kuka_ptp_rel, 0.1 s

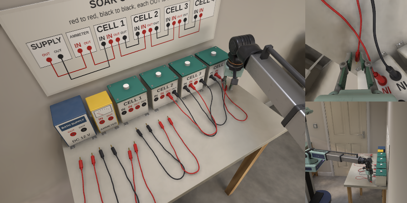R joints 19 93 194 210 -2 -88 22, 883 -288 25, 7 -6 -100, 65 76 0, 21. Torso joints 565. Base. Camera 441 306 629, 64 -29 -72, -47 -88 -6

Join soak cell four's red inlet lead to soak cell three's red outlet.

PTP_REL {A1 0.00, A2 -0.07, A3 0.1, A4 0.0, A5 0.00, A6 0.07, A7 0.01}
GRIP(21.6)
